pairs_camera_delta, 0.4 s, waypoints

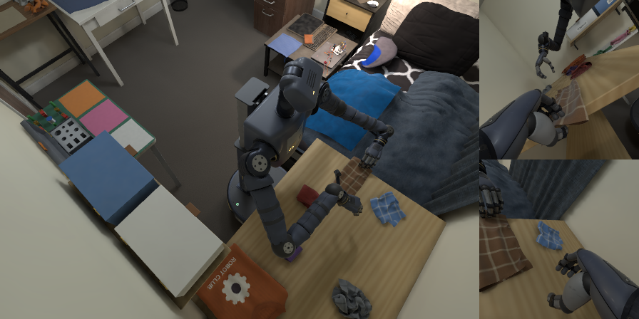R 518 222 1224, 9 45 89, 98 12 -16, 46, tips 15 16 124, 21 77 125, 4 77 125, -13 78 121, -28 79 109. L 691 24 1439, -31 78 55, 50 -35 79, 18, tips 15 -31 124, 21 -62 126, 4 -64 125, -12 -62 122, -28 -64 109. Base. Camera 1310, -3 -44 -90

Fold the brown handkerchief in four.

R: position x=+0 y=+0 z=+0 grip=+1 thumb thumb_x=+0 thumb_y=+0 thumb_z=+0 index index_x=+0 index_y=+0 index_z=+0 middle middle_x=+0 middle_y=+0 middle_z=+0 ring ring_x=+0 ring_y=+0 ring_z=+0 little little_x=+0 little_y=+0 little_z=+0 | L: position x=-1 y=-3 z=-9 grip=-16 thumb thumb_x=+0 thumb_y=-7 thumb_z=+0 index index_x=+0 index_y=+11 index_z=+0 middle middle_x=+0 middle_y=+8 middle_z=+0 ring ring_x=+0 ring_y=+8 ring_z=+0 little little_x=+0 little_y=+8 little_z=+0 | base forward=+0 left=+0 turn_left=+0.0
